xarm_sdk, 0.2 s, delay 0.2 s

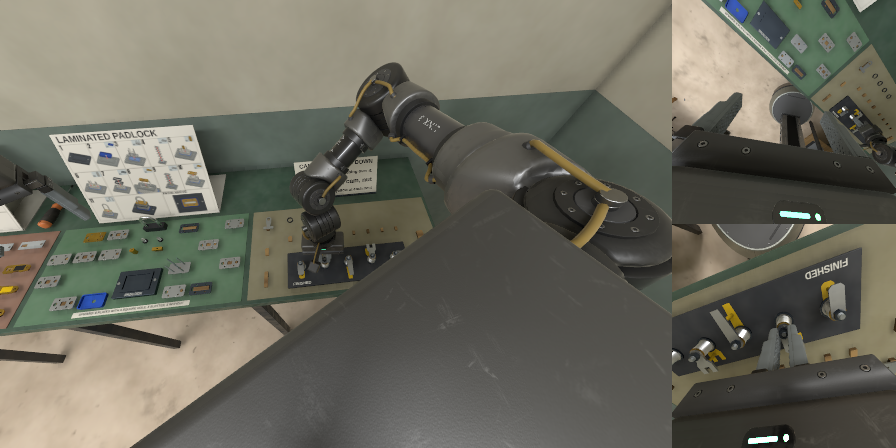R 379 -194 59, 0 0 -100, 56 83 0, 12. L 549 228 406, 0 0 -100, 0 -100 0, 110. Head -36 58. Camera 106 -40 745, 43 -31 -85, -58 -81 0
right.set_servo_cartesian([379.4, -194.0, 58.9, -179.9, 0.0, 145.8])
right.set_gripper_position(95)
left.set_servo_cartesian([549.3, 228.2, 406.4, -180.0, 0.1, 0.0])
left.set_gripper_position(850)
head.move(-35.7, 57.7)

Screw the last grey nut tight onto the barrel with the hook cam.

right.set_servo_cartesian([378.9, -194.7, 56.4, -179.8, 0.0, 128.8])
right.set_gripper_position(1)
left.set_servo_cartesian([549.3, 228.3, 406.4, -180.0, 0.1, 0.1])
head.move(-35.6, 57.7)
